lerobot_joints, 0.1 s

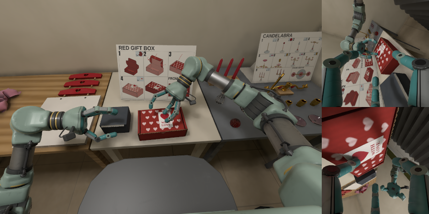R joints 67 28 -66 83 -99 104 58, 462 -29 112, -42 60 -68, -60 38 70, 85, tips 0 -48 146, 45 26 147, -45 26 147. L joints 12 36 5 124 -103 94 162, 388 152 174, 16 -95 -27, -81 3 -59, 88, tips 0 52 146, 45 -26 146, -45 -26 146. Torso joints 290. Base. Camera 102 -4 562, 66 -4 -75, -6 -100 0
{"right_j1.pos": 67.5, "right_j2.pos": 27.6, "right_j3.pos": -65.7, "right_j4.pos": 83.0, "right_j5.pos": -99.5, "right_j6.pos": 104.4, "right_j7.pos": 58.4, "right_grip.pos": 60, "right_thumb_x.pos": 0.0, "right_thumb_y.pos": -47.8, "right_thumb_z.pos": 146.3, "right_index_x.pos": 45.2, "right_index_y.pos": 26.2, "right_index_z.pos": 146.5, "right_middle_x.pos": -45.1, "right_middle_y.pos": 25.8, "right_middle_z.pos": 147.1, "left_j1.pos": 11.9, "left_j2.pos": 36.3, "left_j3.pos": 5.1, "left_j4.pos": 123.6, "left_j5.pos": -103.0, "left_j6.pos": 94.4, "left_j7.pos": 161.7, "left_grip.pos": 62, "left_thumb_x.pos": 0.0, "left_thumb_y.pos": 52.4, "left_thumb_z.pos": 146.4, "left_index_x.pos": 44.8, "left_index_y.pos": -25.8, "left_index_z.pos": 146.4, "left_middle_x.pos": -45.1, "left_middle_y.pos": -25.6, "left_middle_z.pos": 146.2, "t1.pos": 289.8, "forward.pos": 0.0, "left.pos": 0.0, "turn_left.pos": 0.0}

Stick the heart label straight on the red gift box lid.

{"right_j1.pos": 67.2, "right_j2.pos": 27.5, "right_j3.pos": -65.9, "right_j4.pos": 82.7, "right_j5.pos": -99.4, "right_j6.pos": 104.4, "right_j7.pos": 58.3, "right_grip.pos": 62, "right_thumb_x.pos": 0.0, "right_thumb_y.pos": -53.4, "right_thumb_z.pos": 146.9, "right_index_x.pos": 45.2, "right_index_y.pos": 25.7, "right_index_z.pos": 146.0, "right_middle_x.pos": -45.3, "right_middle_y.pos": 26.3, "right_middle_z.pos": 146.5, "left_j1.pos": 12.0, "left_j2.pos": 36.3, "left_j3.pos": 5.0, "left_j4.pos": 123.4, "left_j5.pos": -103.0, "left_j6.pos": 94.5, "left_j7.pos": 161.7, "left_grip.pos": 62, "left_thumb_x.pos": 0.0, "left_thumb_y.pos": 52.6, "left_thumb_z.pos": 146.4, "left_index_x.pos": 45.2, "left_index_y.pos": -26.0, "left_index_z.pos": 146.4, "left_middle_x.pos": -45.5, "left_middle_y.pos": -25.7, "left_middle_z.pos": 146.2, "t1.pos": 289.6, "forward.pos": 0.0, "left.pos": 0.0, "turn_left.pos": 0.0}
